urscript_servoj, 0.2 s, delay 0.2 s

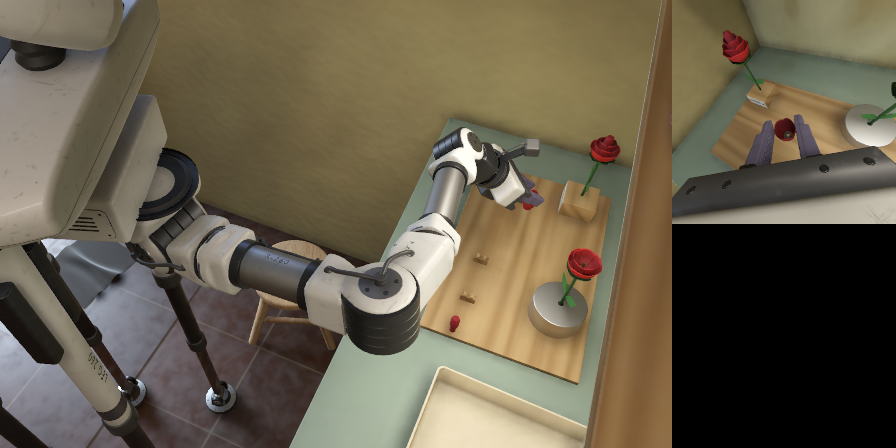R joints 31 101 -96 108 -131 60 77, 848 231 182, 74 22 -64, 28 -96 -1, 29. Torso joints 612. Base. Camera 527 -522 998, -4 62 -78, 100 7 0
servoj([0.5452, 1.7673, -1.6815, 1.8862, -2.2796, 1.0502, 1.3507])
rq_move(189)
set_torso([0.612])
set_base([0.000, 0.000, 0.0000])

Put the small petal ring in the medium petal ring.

servoj([0.6907, 1.8581, -1.6115, 1.8533, -2.1248, 1.0217, 1.2356])
rq_move(198)
set_torso([0.611])
set_base([0.000, 0.000, -0.0001])
